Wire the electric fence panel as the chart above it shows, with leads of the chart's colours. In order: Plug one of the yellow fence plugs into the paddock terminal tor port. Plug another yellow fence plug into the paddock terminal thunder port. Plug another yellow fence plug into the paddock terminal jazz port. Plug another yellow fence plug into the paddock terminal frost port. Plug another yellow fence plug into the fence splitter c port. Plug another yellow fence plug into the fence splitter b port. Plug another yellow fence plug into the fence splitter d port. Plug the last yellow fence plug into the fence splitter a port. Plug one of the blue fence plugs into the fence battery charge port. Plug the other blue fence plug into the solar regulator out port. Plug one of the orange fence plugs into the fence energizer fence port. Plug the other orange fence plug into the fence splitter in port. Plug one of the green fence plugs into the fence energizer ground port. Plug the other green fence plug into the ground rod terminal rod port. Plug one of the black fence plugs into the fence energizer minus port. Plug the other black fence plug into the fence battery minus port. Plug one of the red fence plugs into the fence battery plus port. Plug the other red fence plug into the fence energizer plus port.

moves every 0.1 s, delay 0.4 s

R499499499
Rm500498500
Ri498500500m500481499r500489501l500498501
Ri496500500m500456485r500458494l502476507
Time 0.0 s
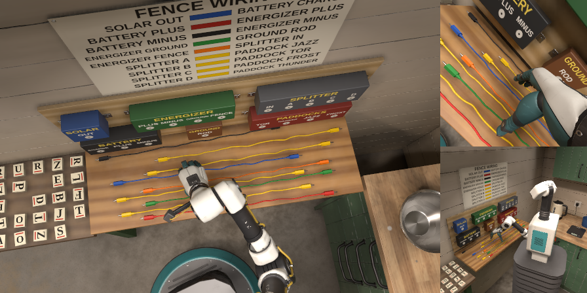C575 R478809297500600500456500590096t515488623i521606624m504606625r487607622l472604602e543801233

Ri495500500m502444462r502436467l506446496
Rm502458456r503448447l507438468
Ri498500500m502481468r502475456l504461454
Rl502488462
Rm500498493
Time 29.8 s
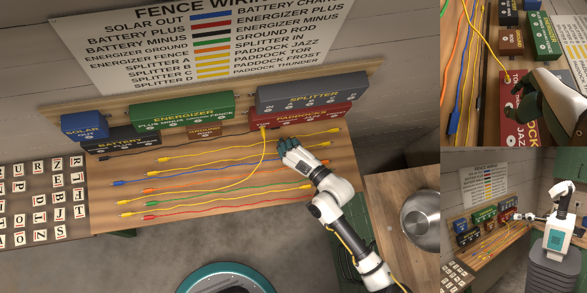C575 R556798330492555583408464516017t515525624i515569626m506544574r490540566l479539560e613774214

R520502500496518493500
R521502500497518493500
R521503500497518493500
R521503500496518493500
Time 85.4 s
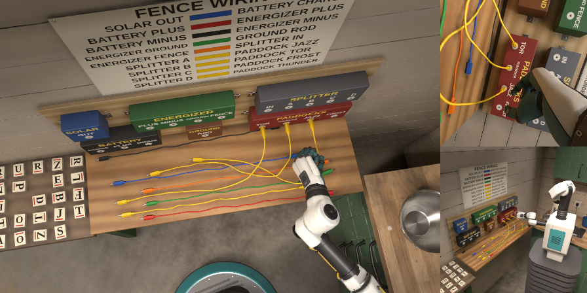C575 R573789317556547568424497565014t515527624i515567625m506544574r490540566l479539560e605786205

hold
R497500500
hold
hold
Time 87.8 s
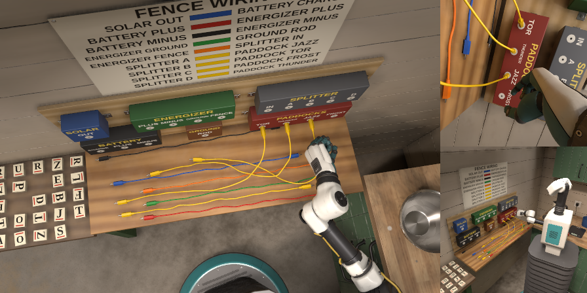C575 R583789327558547567425498566014t515527624i515567625m506544574r490540566l479539560e613787215

R491509450499510501500t500503499i500497499m500500499r500500499
R489515455498510502500t500500501i500500501m500500501r500500501
R487522460498510502500t500503499i500497499m501500500r500500499
R486528469499510501500t500498500i500501500m500500501r500500501l500499500
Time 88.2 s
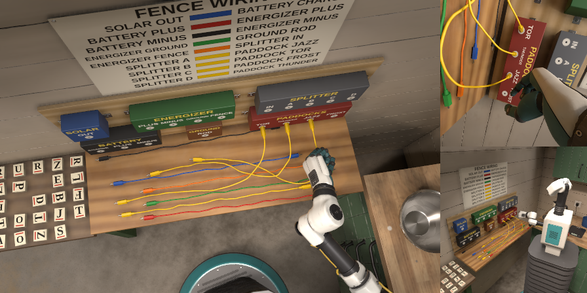C575 R582792310564548560432498573008t515530624i515564625m506544574r490540566l479539559e610791205

R486533478499509501500t500499500
R489536496498509501500i500501501
R493534511498509502500
R497522513
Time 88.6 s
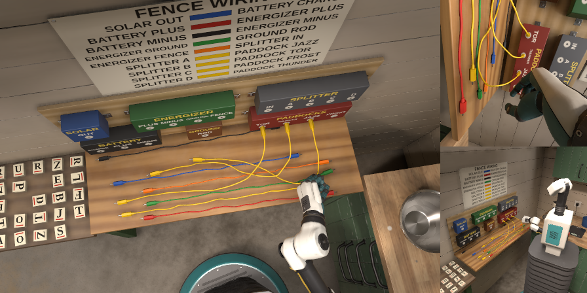C575 R578800295569551551442498581006t515532624i516562625m507543574r490540566l479539560e586802184

hold
R498499501500500500500r500500499
hold
R498498499
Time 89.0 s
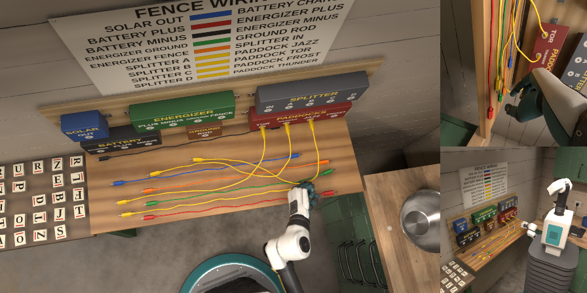C575 R575813295574553542452498587008t515530624i516563626m506544575r490540567l478539560e574805182

hold
hold
hold
R500499501
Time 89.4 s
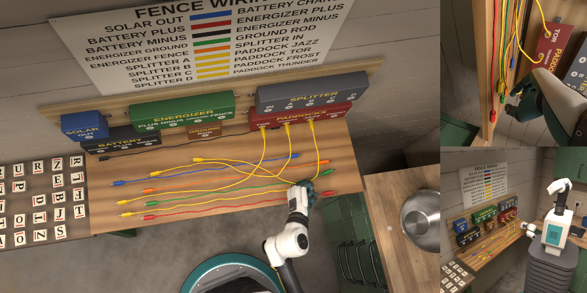C575 R575813295574553542452498587008t515530624i516563626m506544575r490540566l478539560e573805182

hold
R499499501
hold
hold
